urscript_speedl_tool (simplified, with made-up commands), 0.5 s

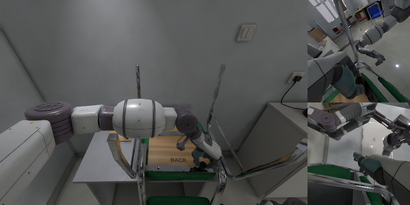R 320 706 215, -69 37 62, -72 -33 -61, 0, tips 83 118 98, 33 101 130, 7 105 137. L 220 553 307, 0 100 0, -96 0 27, 11, tips 22 -36 153, 23 -80 154, 9 -55 79. Base. Head 0 35. Camera 1402, 0 58 81, 100 0 0

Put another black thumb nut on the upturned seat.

right: speedl(in_tool([0.000, 0.000, 0.000, 0.00, 0.00, 0.00]), a=5)
right: rq_move(255)
right: set_thumb([0.000, 0.000, 0.000])
right: set_index([0.000, 0.000, 0.000])
right: set_middle([0.000, 0.000, 0.000])
left: speedl(in_tool([0.000, 0.000, 0.004, 0.00, 0.00, 0.00]), a=5)
left: rq_move(255)
left: set_thumb([0.000, 0.000, 0.000])
left: set_index([0.000, 0.000, 0.000])
left: set_middle([0.000, 0.000, 0.000])
set_base([0.000, 0.000, 0.000])
set_head([0.00, 0.00])
